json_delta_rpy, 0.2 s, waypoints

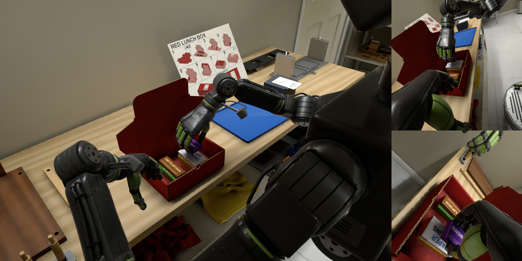R 501 41 892, 24 0 -97, 3 100 1, 37, tips 15 20 124, 21 72 126, 4 72 126, -12 68 121, -27 68 110. L 379 292 960, -18 -21 -96, -51 85 -8, 75, tips 15 -1 124, 21 -92 125, 4 -91 125, -12 -92 122, -27 -93 108. Base. Camera -67 532 1482, 61 -54 -58, -68 -74 -3

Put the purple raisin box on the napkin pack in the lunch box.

{"right": {"position": {"x": 2.7, "y": -0.7, "z": -22.1}, "rotation": {"roll": 0.2, "pitch": -0.2, "yaw": 0.0}, "grip": 0.23, "thumb": {"thumb_x": 1.0, "thumb_y": 18.2, "thumb_z": -3.8}, "index": {"index_x": -0.4, "index_y": -9.8, "index_z": -1.9}, "middle": {"middle_x": 0.3, "middle_y": -6.8, "middle_z": -2.0}, "ring": {"ring_x": 0.2, "ring_y": -0.7, "ring_z": -0.1}, "little": {"little_x": 0.0, "little_y": -0.2, "little_z": 0.0}}, "left": {"position": {"x": -0.1, "y": -0.8, "z": 0.3}, "rotation": {"roll": 0.1, "pitch": 0.0, "yaw": 0.0}, "thumb": {"thumb_x": 0.0, "thumb_y": -0.8, "thumb_z": -0.4}, "index": {"index_x": 0.0, "index_y": -0.1, "index_z": 0.0}, "middle": {"middle_x": 0.0, "middle_y": -0.1, "middle_z": 0.0}, "ring": {"ring_x": -0.8, "ring_y": 0.1, "ring_z": -0.1}, "little": {"little_x": 0.0, "little_y": 0.2, "little_z": 0.9}}, "base": {"forward": 0.0, "left": 0.2, "turn_left": 0.0}}
